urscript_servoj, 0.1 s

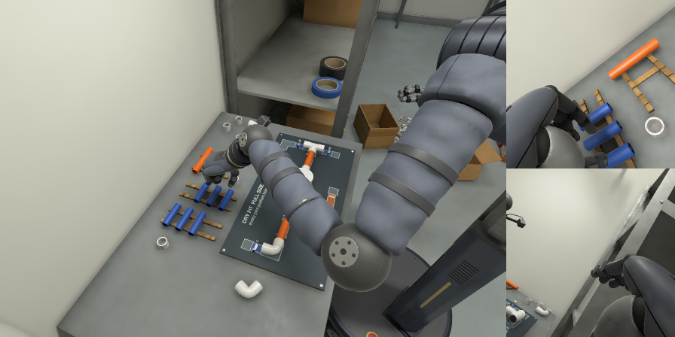R joints -47 39 -19 122 -4 33 13, 259 -102 152, 61 61 -50, 36 35 86, 96, tips 15 -12 123, 21 106 124, 4 106 125, -13 107 122, -28 104 102. L joints -17 53 3 110 23 -62 52, 433 467 85, 0 -1 -100, -86 -51 0, 14, tips 15 -26 124, 15 -67 125, 7 -44 75, -10 -40 66, -22 -39 60. Torso joints 841. Camera -36 718 700, 54 -41 -73, -61 -79 -1
servoj([-0.8205, 0.6804, -0.3240, 2.1246, -0.0627, 0.5770, 0.2319]) # right
rq_move(0) # right
set_thumb([0.015, -0.012, 0.123]) # right
set_index([0.021, 0.106, 0.124]) # right
set_middle([0.004, 0.106, 0.125]) # right
set_ring([-0.013, 0.107, 0.122]) # right
set_little([-0.028, 0.104, 0.102]) # right
servoj([-0.2977, 0.9184, 0.0543, 1.9182, 0.3990, -1.0868, 0.9073]) # left
rq_move(219) # left
set_thumb([0.015, -0.026, 0.124]) # left
set_index([0.015, -0.067, 0.125]) # left
set_middle([0.007, -0.044, 0.075]) # left
set_ring([-0.010, -0.040, 0.066]) # left
set_little([-0.022, -0.039, 0.060]) # left
set_torso([0.841])

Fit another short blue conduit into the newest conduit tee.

servoj([-0.8213, 0.6804, -0.3235, 2.1253, -0.0628, 0.5766, 0.2314]) # right
servoj([-0.3123, 0.9705, 0.0826, 1.8011, 0.4806, -0.9764, 0.8487]) # left
set_middle([0.006, -0.044, 0.075]) # left
set_ring([-0.010, -0.040, 0.067]) # left
set_little([-0.021, -0.039, 0.059]) # left
